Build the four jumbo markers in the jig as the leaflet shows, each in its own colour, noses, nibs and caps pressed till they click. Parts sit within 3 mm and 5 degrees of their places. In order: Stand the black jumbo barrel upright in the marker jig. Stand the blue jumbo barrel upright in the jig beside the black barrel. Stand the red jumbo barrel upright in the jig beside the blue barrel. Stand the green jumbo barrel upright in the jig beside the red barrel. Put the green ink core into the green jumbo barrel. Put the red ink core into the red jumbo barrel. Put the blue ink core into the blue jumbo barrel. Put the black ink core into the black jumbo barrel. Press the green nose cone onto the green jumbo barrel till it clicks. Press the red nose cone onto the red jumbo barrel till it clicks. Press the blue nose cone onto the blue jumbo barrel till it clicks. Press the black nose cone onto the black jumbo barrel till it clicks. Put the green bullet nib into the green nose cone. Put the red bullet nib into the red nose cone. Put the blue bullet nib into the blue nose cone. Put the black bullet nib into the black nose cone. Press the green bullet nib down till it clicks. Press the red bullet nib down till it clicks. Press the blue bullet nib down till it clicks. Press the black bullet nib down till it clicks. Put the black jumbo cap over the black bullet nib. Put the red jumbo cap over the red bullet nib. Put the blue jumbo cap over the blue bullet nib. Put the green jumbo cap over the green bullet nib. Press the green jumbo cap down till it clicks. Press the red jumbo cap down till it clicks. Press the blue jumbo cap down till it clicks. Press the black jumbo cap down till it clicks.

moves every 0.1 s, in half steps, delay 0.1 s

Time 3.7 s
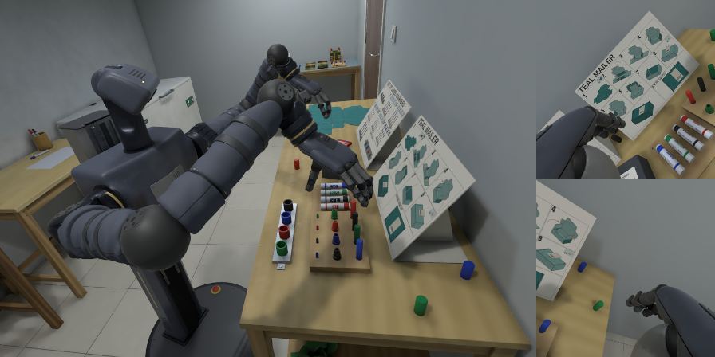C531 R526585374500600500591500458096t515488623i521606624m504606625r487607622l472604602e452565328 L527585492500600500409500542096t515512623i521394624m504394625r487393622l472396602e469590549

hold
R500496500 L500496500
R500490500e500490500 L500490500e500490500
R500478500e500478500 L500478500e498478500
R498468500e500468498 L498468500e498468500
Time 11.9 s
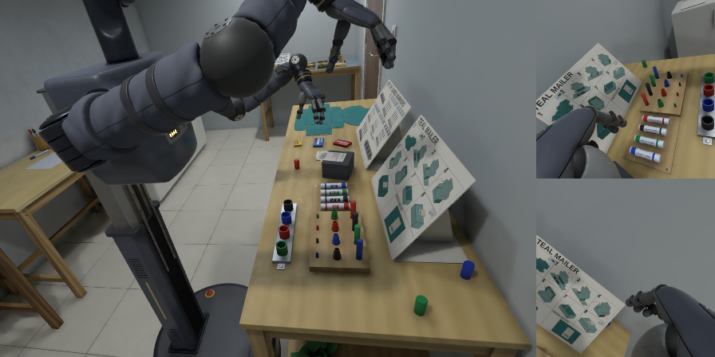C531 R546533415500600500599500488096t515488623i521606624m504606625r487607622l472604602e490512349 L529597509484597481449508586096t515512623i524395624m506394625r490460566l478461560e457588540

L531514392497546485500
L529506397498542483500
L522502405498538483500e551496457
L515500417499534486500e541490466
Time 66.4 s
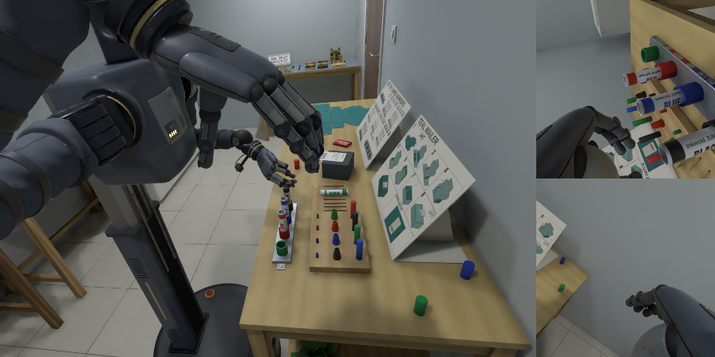C531 R494533321500600500599500488096t515488623i521606624m504606625r487607622l472604602e416533287 L506625455584555495506500600027t515474624i524432626m507432625r490460566l479461560e403602526

L554506543503504536500e597488539
L553508540501504535500
L554510539501504537500
L558510536502504538500
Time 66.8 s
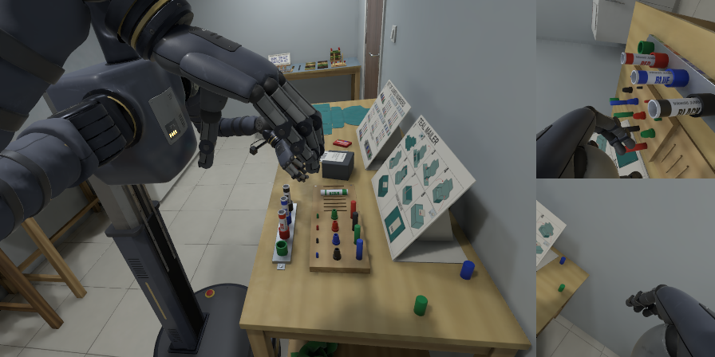C531 R494533321500600500599500488096t515488623i521606624m504606625r487607622l472604602e416533287 L515627463568573494509500600027t515474624i524432626m507432625r490460566l479461560e424599536

L560512532503504536500
L562516529501504535500
L561520526501504537500
L561522522502504538500
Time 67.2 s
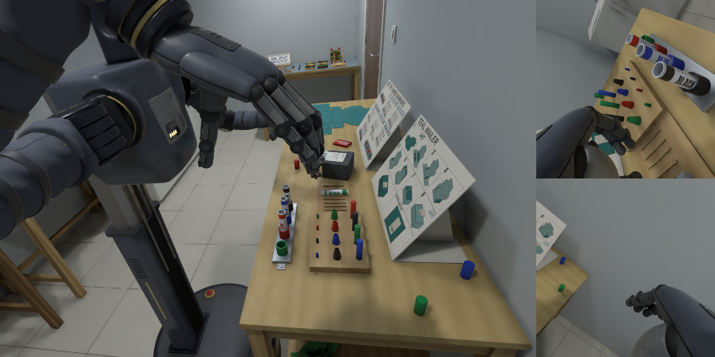C531 R494533321500600500599500488096t515488623i521606624m504606625r487607622l472604602e416533287 L529632472541591493512502599027t515474624i524432626m507432625r490460566l479461560e445596537

L561524517503504536500
L561530513501504535500
L559536509501504535500
L552540501503504529500
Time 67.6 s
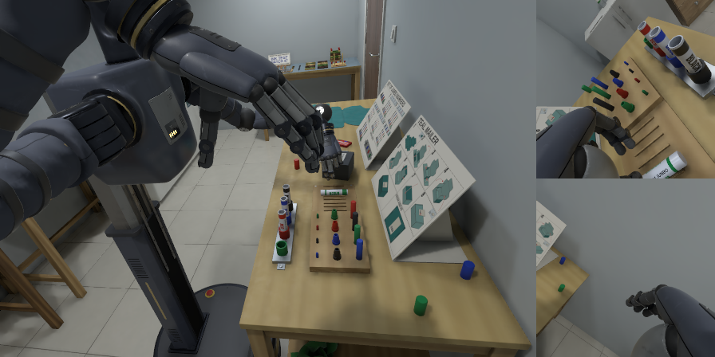C531 R494533321500600500599500488096t515488623i521606624m504606625r487607622l472604602e416533287 L541638476514599492514506599027t515474624i524432626m507432625r490460566l479461560e465594528

L541542495503502520500
L529538493502500513500
L515526494502500505500
L506514497
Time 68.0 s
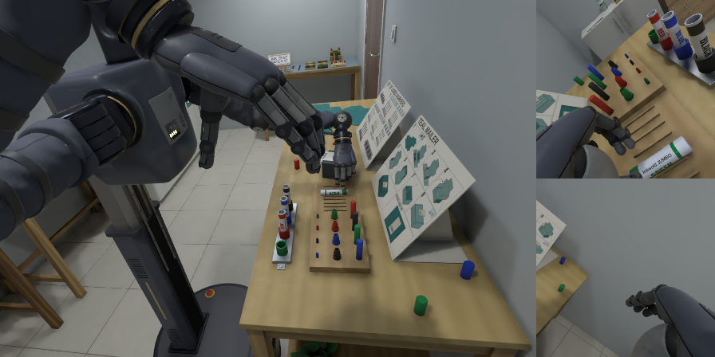C531 R494533321500600500599500488096t515488623i521606624m504606625r487607622l472604602e416533287 L549646475499600493515507599027t515474624i524432626m507432625r490460566l479461560e480592515

hold
hold
hold
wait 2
L499508502
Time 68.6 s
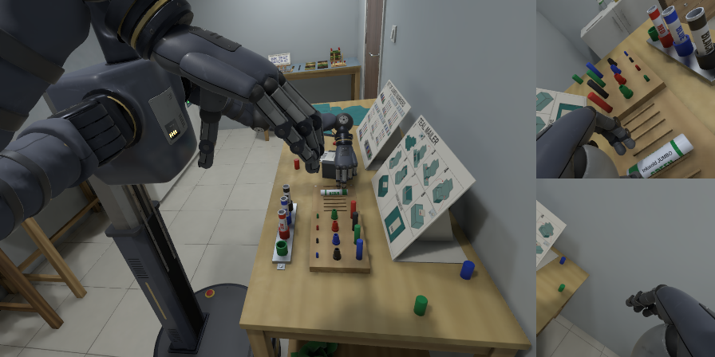C531 R494533321500600500599500488096t515488623i521606624m504606625r487607622l472604602e416533287 L550648474499600493515507599027t515474624i524432626m507432625r490460566l479461560e481591514

L501518503
L502530501
L500536500
L500532500
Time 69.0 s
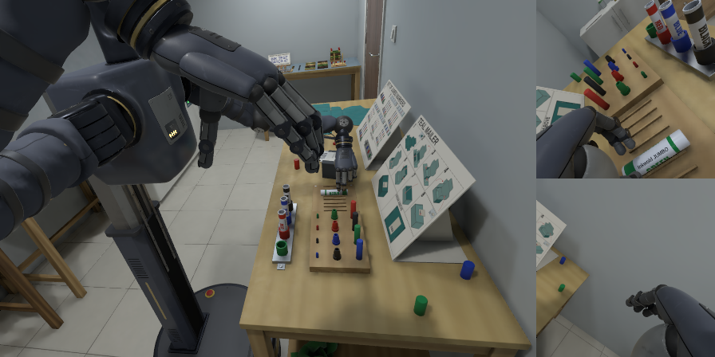C531 R494533321500600500599500488096t515488623i521606624m504606625r487607622l472604602e416533287 L550651475499600493515507599027t515474624i524432626m507432625r490460566l479461560e482592512

L500520500t500496500i500505500m500504500
L500510500t500495500i500506500m500505500
Lt500495500i500506500m500505500
L500502500t500498500i500502500m500505500
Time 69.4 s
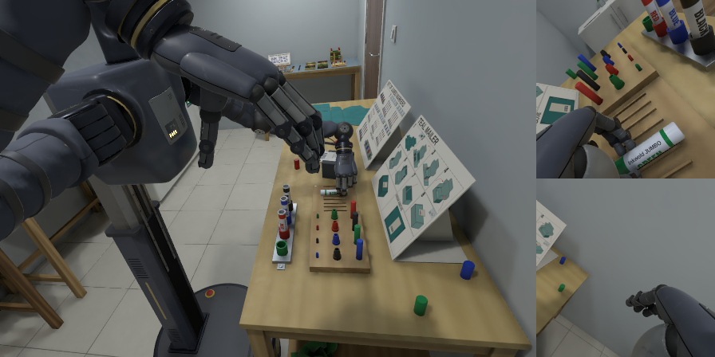C531 R494533321500600500599500488096t515488623i521606624m504606625r487607622l472604602e416533287 L550656474499600493515507599021t515471624i524435626m507435625r490460566l479461560e482592510

Lt500497499i500504499m500502499
Lt501490497i499506498m499504498r500500498l500500498
Lt501483495i498509497m499506497r500500497
Lt502482495i498509497m499507497l501500497
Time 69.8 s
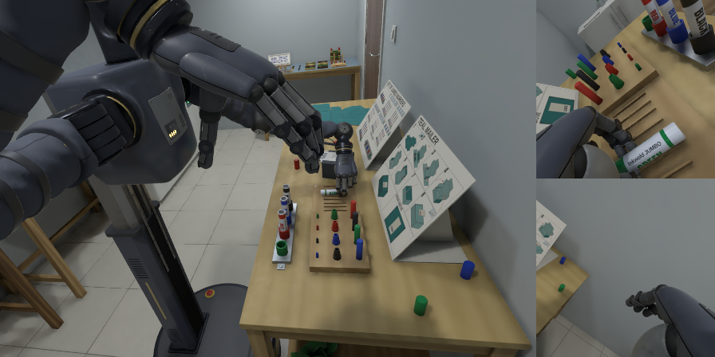C531 R494533321500600500599500488096t515488623i521606624m504606625r487607622l472604602e416533287 L550657474499600493515507599018t515470624i524437626m506437625r490460565l478461559e483592510

Li499510497m500508497r500500497
L500494500t502483495i499510497r500500497l501499498
L500482500l501500498
L497464496499500497500r500500497l500500498
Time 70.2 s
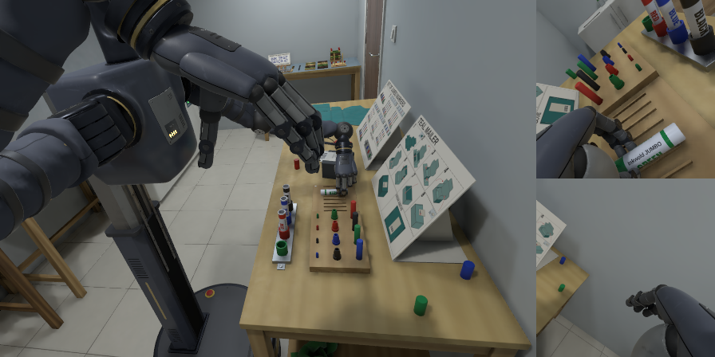C531 R494533321500600500599500488096t515488623i521606624m504606625r487607622l472604602e416533287 L550656474499600494515507599017t515470624i524438626m506437625r490460562l479460556e482592510

L490446490499500493500
L479442484497500485500r500500497l500500498
L470452475495498475500
L465462467495498468500r500499498l500499498
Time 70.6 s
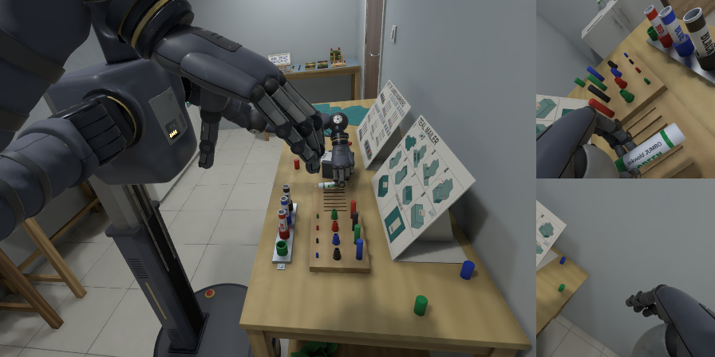C531 R494533321500600500599500488096t515488623i521606624m504606625r487607622l472604602e417533287 L547645471508599492515506599017t515470624i524438626m507437625r491460559l479460554e477594517

L461468463494500465500
L459474462494500465500
L459476462494500465500r499499499l500499499
L459478462493500462500
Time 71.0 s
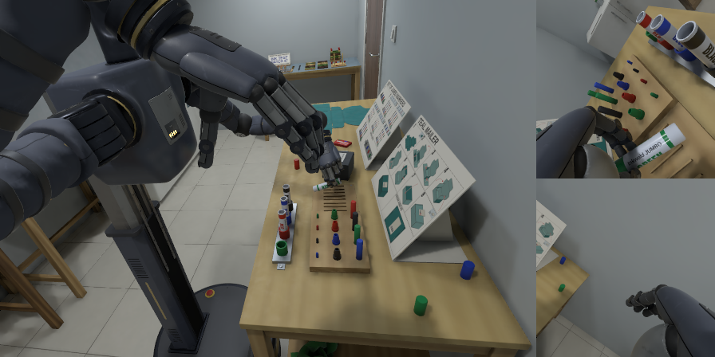C531 R494533321500600500599500488096t515488623i521606624m504606625r487607622l472604602e417533287 L540638463535593490516505599017t515470624i524438626m507437625r491459557l478459552e462599525

L459482462493500462500
L458484459495500463500r500499499
L458486459495500463500e435522499
L458488459494500465500e431522492
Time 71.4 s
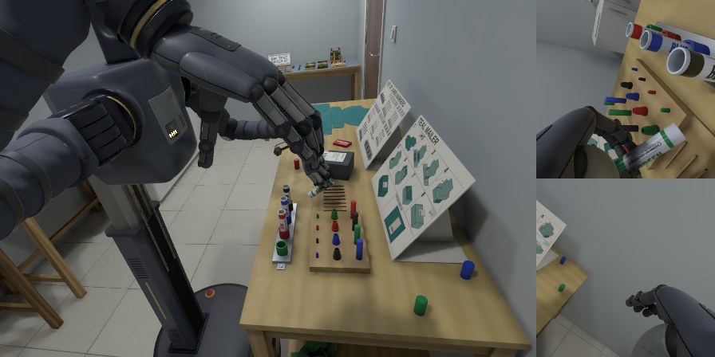C531 R494533321500600500599500488096t515488623i521606624m504606625r487607622l472604602e417533287 L532633454560579486517504598017t515470624i524438626m507437625r490458556l478458551e447603529

L459488457494500465500e432520488
L459490457493500462500e432518483
L457492458493500462500e431518481
L457492458495500463500e432514479
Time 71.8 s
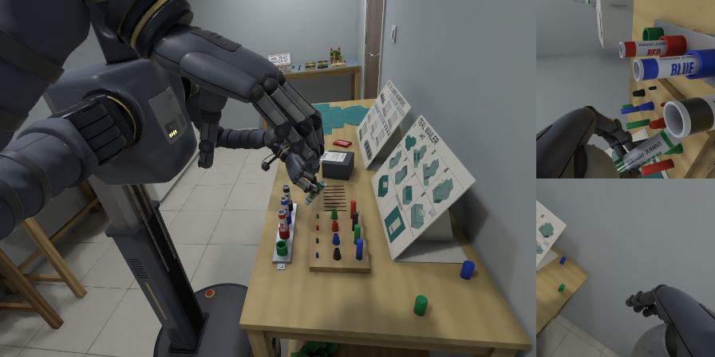C531 R494533321500600500599500488096t515488623i521606624m504606625r487607622l472604602e416532287 L523630445580558483518503598017t515470624i524438626m507437625r490458556l478458551e432607526

L458492459495500463500e437510477
L461494458495500463500
L459496457495500463500
L459498457495500463500
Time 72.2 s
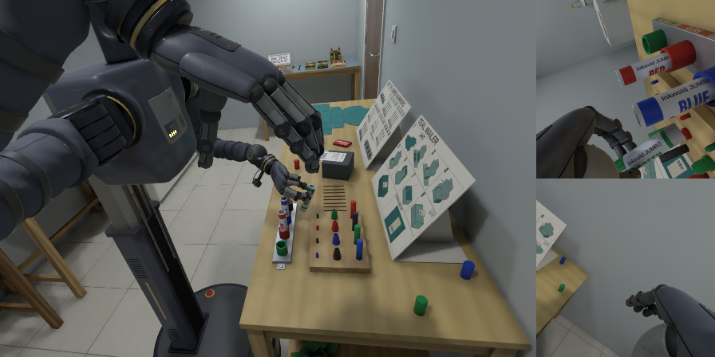C531 R494533321500600500599500488096t515488623i521606624m504606625r487607622l472604602e417533287 L516627436592536482518502598017t515470624i524438626m507437625r490458556l478458551e418610520

L461500458495500463500
L457498454495500468500
L449498443496500470500
L441500434495500479500
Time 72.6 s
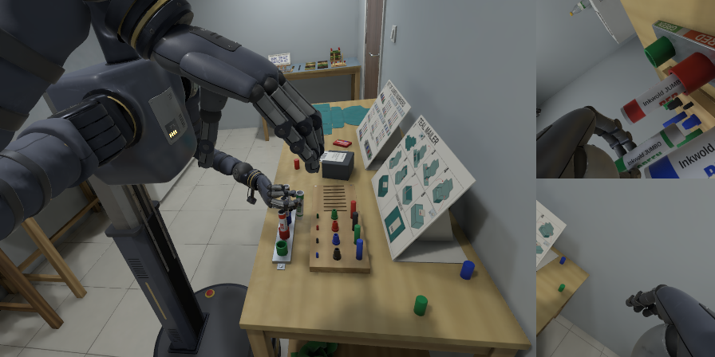C531 R494533321500600500599500488096t515488623i521606624m504606625r487607622l472604602e417533287 L505626425598507482518500598017t515470624i524438626m507437625r490458556l478458551e411611516

L435502431499500490500
L441506436
L453512447
L471518466
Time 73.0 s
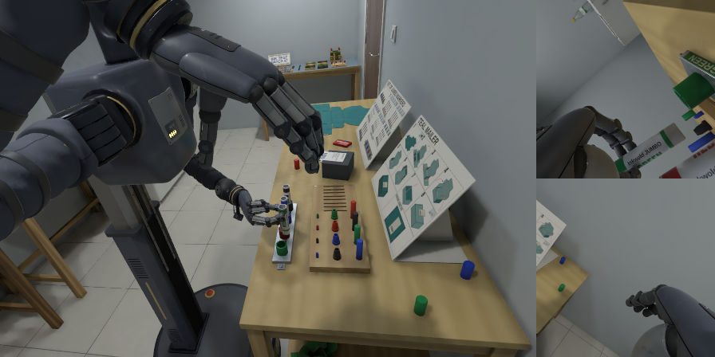C531 R494533320500600500599500488096t515488623i521606624m504606625r487607622l472604602e417533287 L493626410598499482518499598017t515470624i524438626m507437625r490458556l478458551e400612504

L485520485
L496514495
L498506499
hold
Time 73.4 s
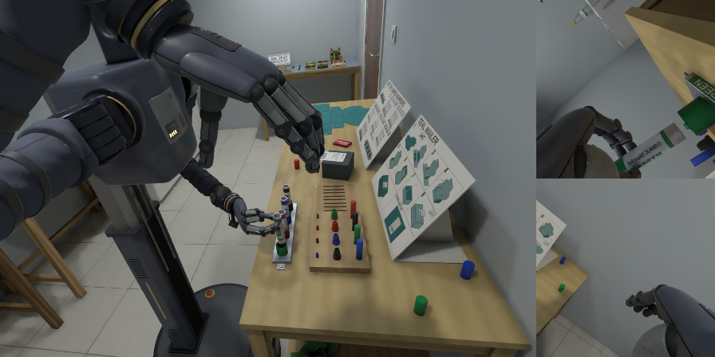C531 R494533321500600500599500488096t515488623i521606624m504606625r487607622l472604602e417533287 L489630406598499482518499598017t515470624i524438626m507437625r490458556l478458551e398613500

L500500500
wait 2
L502500501499500502500
L500502500498500504500
L499504502498500504500
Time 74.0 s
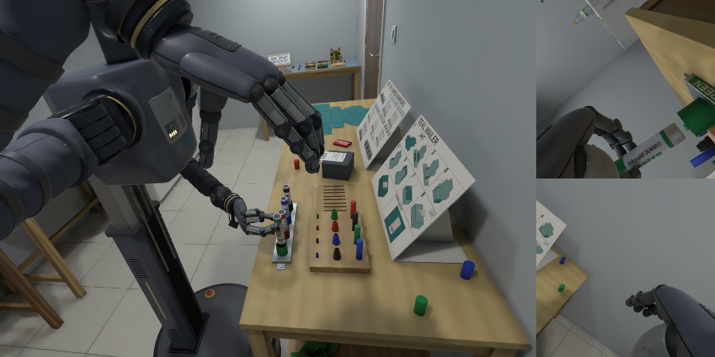C531 R494533321500600500599500488096t515488623i521606624m504606625r487607622l472604602e417533287 L489630406598500482518500598017t515470624i524438626m507437625r490458556l478458551e398613501

L499508502
L500510500
L500510500
L500510500
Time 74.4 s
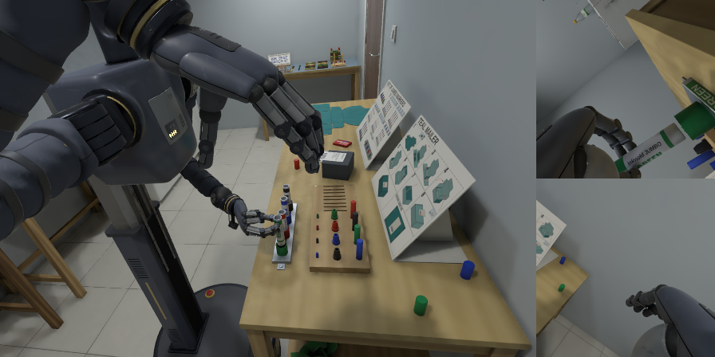C531 R494533321500600500599500488096t515488623i521606624m504606625r487607622l472604602e417533287 L489632406598501482518501598017t515470624i524438626m507437625r490458556l478458551e399613501

L500510500
L500510500
L499510502
L499510502
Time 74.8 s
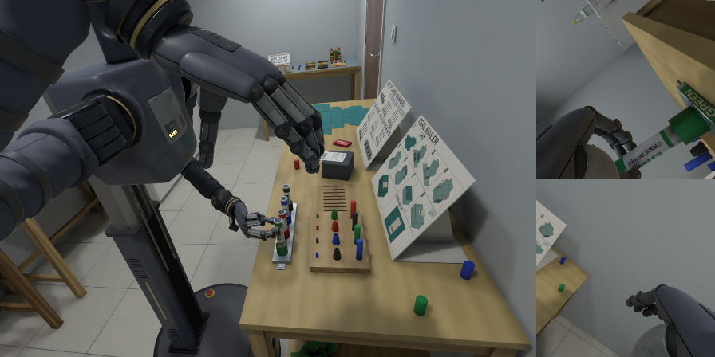C531 R494533321500600500599500488096t515488623i521606624m504606625r487607622l472604602e417533287 L489633406598501482518501598017t515470624i524438626m507437625r490458556l478458551e400613501

L500510500
L500510500
L502510501
L502510501
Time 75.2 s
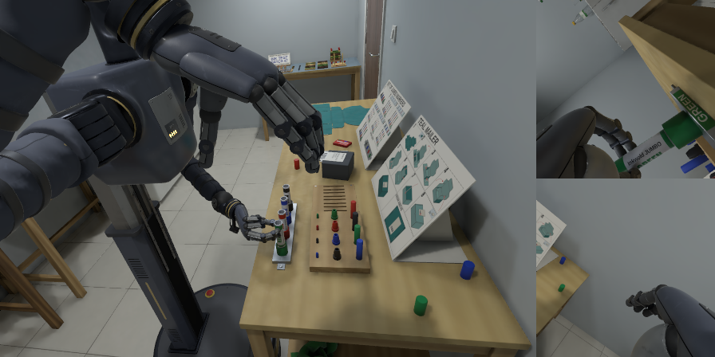C531 R494533321500600500599500488096t515488623i521606624m504606625r487607622l472604602e417533287 L489636407598501482518501598017t515470624i524438626m507437625r490458556l478458551e401613501

L500510500
L500510500
L500510500e510502503
L500510500t501491498i499505499m500504499e510502503
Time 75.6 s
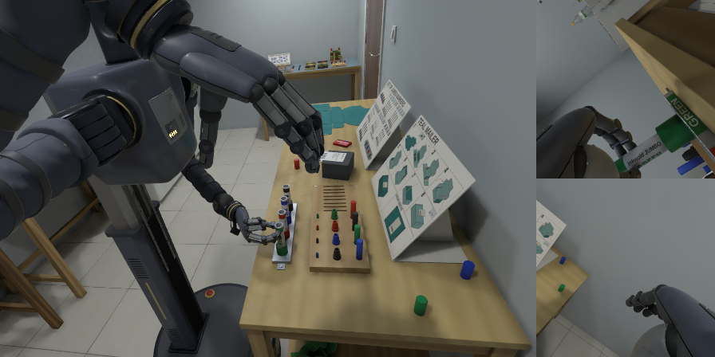C531 R494533321500600500599500488096t515488623i521606624m504606625r487607622l472604602e417533287 L490638407598501482518501598017t515470624i524438626m507437625r490458556l478458551e402614501

L500510500t501500500i500501500m500501500e506502501
L500508500t500502500i500499500m500499500
Lt500503500i500497500m500497500
Lt500503500i500496500m500496500
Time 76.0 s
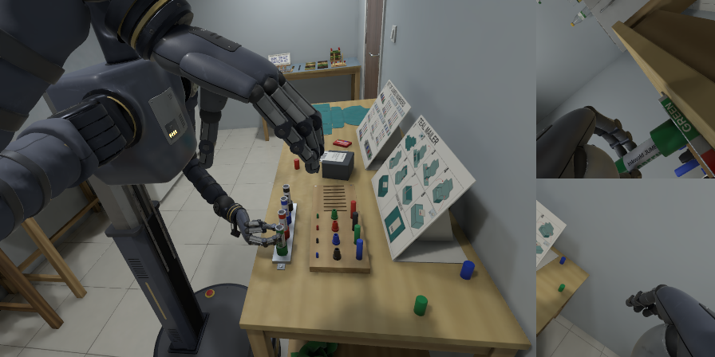C531 R494533321500600500599500488096t515488623i521606624m504606625r487607622l472604602e416533287 L490640407598501482518501598020t515472625i524437626m507437626r490458556l478458551e403614502

Li500496500m500496500
Lm500498500r500501502l500501502
Lr500502506l500501503
hold
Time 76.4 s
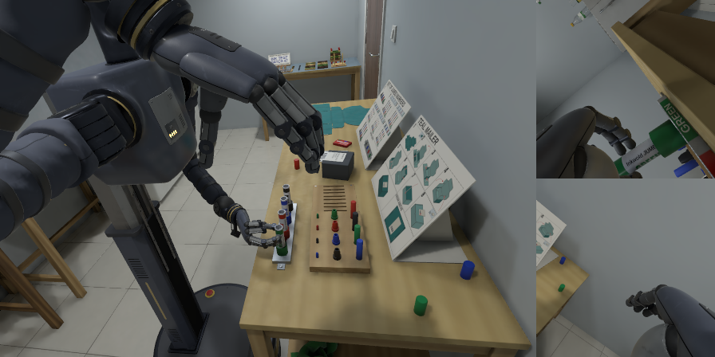C531 R494533321500600500599500488096t515488623i521606624m504606625r487607622l472604602e417533287 L490641407598501482518501598026t515474625i524433626m507433626r490458556l478458551e403614502

Ll501501505
Lr500500502l501501504
L500498500r500500502l501501504
L500488500r500500502
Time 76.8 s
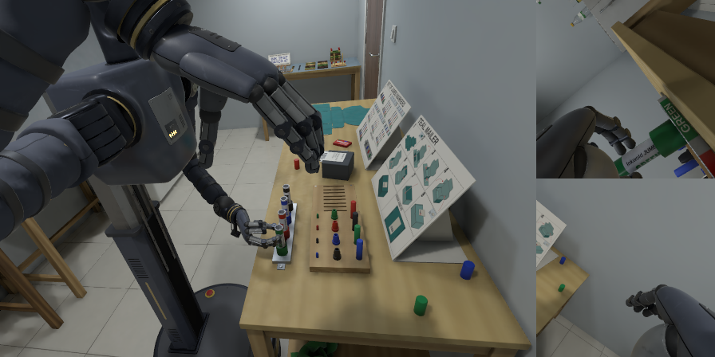C531 R494533321500600500599500488096t515488623i521606624m504606625r487607622l472604602e417533287 L490641407598501482518501598027t515474625i524432626m507432626r490460562l479460557e403614502

L499474502r500500502
L499454502r500500502l500500501
L500434500r500500502
L504420505
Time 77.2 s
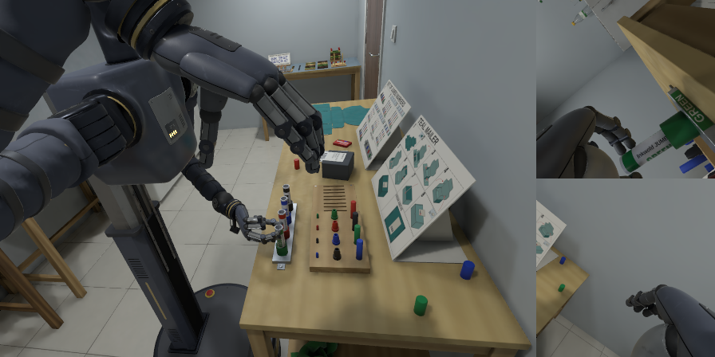C531 R494533321500600500599500488096t515488623i521606624m504606625r487607622l472604602e417533287 L489635407598501482518501598027t515474625i524432626m507432626r490460565l479461559e401613502

L513414514
L531418531
L549424547
L560436558
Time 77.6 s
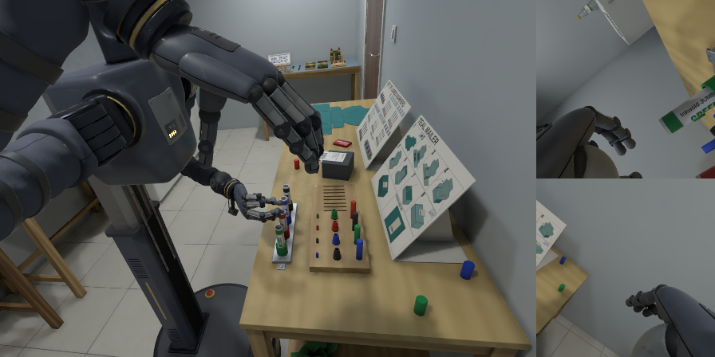C531 R494533320500600500599500488096t515488623i521606624m504606625r487607622l472604602e417533287 L493617410598502482518501598027t515474625i524432626m507432626r490460566l479461559e396612501

L561448560e542504532
L554458552
L540464540
L526474528
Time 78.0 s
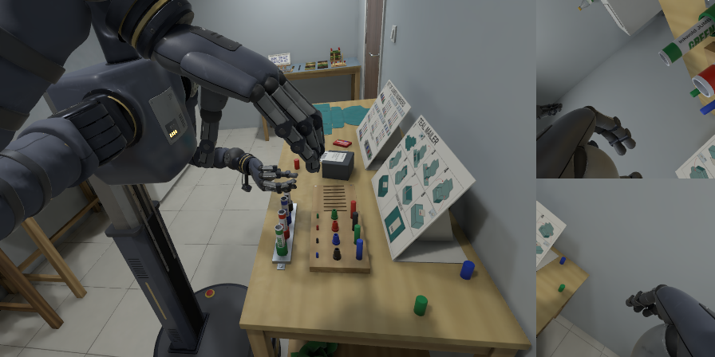C531 R494533321500600500599500488096t515488623i521606624m504606625r487607622l472604602e416532287 L506604423598502481519501598027t515475625i524432626m507432626r490460566l479461559e405613508

L516484516
L508492507
hold
hold
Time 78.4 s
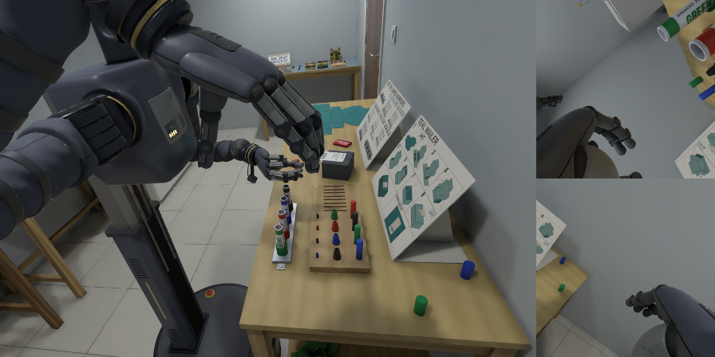C531 R494533321500600500599500488096t515488623i521606624m504606625r487607622l472604602e416532287 L510600427598502482518501598027t515475625i524432626m507432626r490460566l479461559e409613511

hold
hold
L502502496499500502500
L507506490497502505500
L511510483494506511500
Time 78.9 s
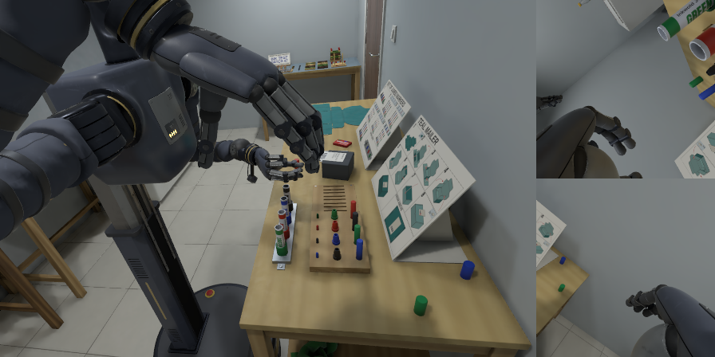C531 R494533321500600500599500488096t515488623i521606624m504606625r487607622l472604602e416532287 L510600427598502482518501598027t515475625i524432626m507432626r490460566l479461559e409613510

L517514477494508515500
L522514471494510519500e551512494
L525516466493512526500e565512494
L530518462494514528500e573510492
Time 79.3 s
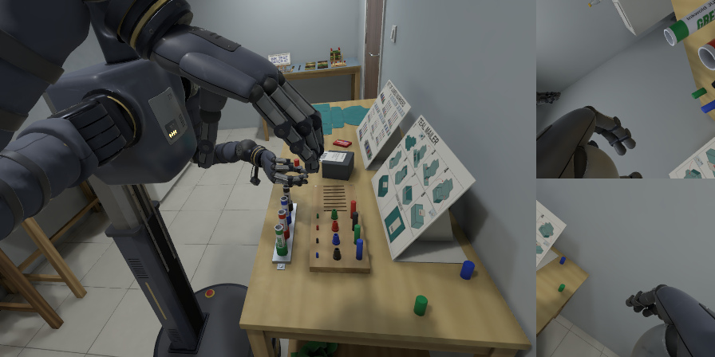C531 R494533321500600500599500488096t515488623i521606624m504606625r487607622l472604602e417533287 L513603421596511476523508597027t515475625i524432626m507432626r490460566l479461559e417615509

L534516459494514531500e582506488
L535514457496514537500e587500486
L536512458497512539500e594494485
L536510458500512541500e599488486
